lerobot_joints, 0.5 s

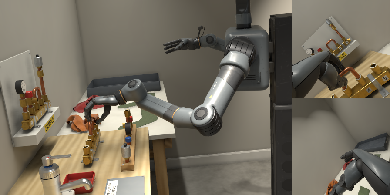R joints -42 42 51 134 -99 32 -113, 434 -387 323, 77 60 -21, 62 -78 5, 96, tips 17 -13 122, 29 106 123, 6 107 125, -18 107 121. L joints 22 43 -31 105 -11 -60 64, 681 260 130, 50 16 -85, -84 -16 -52, 24, tips 17 -26 124, 25 -67 125, 6 -66 126, -14 -64 120. Torso joints 661. Base. Camera 110 1616 579, 23 -94 -25, -97 -21 -10
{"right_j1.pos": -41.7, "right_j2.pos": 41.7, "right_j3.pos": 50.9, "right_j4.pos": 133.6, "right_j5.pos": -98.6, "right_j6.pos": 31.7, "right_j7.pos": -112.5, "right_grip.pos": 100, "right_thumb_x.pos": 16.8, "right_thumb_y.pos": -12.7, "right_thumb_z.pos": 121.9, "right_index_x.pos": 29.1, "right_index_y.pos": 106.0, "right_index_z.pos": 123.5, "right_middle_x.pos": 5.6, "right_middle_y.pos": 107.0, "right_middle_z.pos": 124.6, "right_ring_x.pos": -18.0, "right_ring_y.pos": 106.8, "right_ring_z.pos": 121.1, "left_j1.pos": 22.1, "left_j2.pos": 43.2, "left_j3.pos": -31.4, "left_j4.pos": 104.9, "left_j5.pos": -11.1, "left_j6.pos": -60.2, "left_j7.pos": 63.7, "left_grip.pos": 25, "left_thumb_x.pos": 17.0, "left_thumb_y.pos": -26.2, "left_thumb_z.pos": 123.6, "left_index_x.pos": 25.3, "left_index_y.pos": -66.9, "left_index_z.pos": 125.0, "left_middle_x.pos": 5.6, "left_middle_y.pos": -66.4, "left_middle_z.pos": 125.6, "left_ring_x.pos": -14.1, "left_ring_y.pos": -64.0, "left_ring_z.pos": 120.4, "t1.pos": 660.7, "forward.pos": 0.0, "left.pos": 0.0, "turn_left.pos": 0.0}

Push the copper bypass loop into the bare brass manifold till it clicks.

{"right_j1.pos": -41.8, "right_j2.pos": 41.6, "right_j3.pos": 50.7, "right_j4.pos": 133.5, "right_j5.pos": -98.5, "right_j6.pos": 31.6, "right_j7.pos": -112.8, "right_grip.pos": 100, "right_thumb_x.pos": 16.8, "right_thumb_y.pos": -12.7, "right_thumb_z.pos": 121.9, "right_index_x.pos": 29.1, "right_index_y.pos": 105.9, "right_index_z.pos": 123.5, "right_middle_x.pos": 5.6, "right_middle_y.pos": 107.0, "right_middle_z.pos": 124.6, "right_ring_x.pos": -18.0, "right_ring_y.pos": 106.8, "right_ring_z.pos": 121.1, "left_j1.pos": 26.3, "left_j2.pos": 49.5, "left_j3.pos": -33.6, "left_j4.pos": 116.2, "left_j5.pos": -0.7, "left_j6.pos": -71.3, "left_j7.pos": 50.6, "left_grip.pos": 37, "left_thumb_x.pos": 17.0, "left_thumb_y.pos": -19.2, "left_thumb_z.pos": 123.6, "left_index_x.pos": 25.8, "left_index_y.pos": -72.3, "left_index_z.pos": 124.4, "left_middle_x.pos": 5.6, "left_middle_y.pos": -73.4, "left_middle_z.pos": 124.0, "left_ring_x.pos": -15.1, "left_ring_y.pos": -74.1, "left_ring_z.pos": 120.4, "t1.pos": 661.9, "forward.pos": -0.1, "left.pos": 0.0, "turn_left.pos": 0.0}
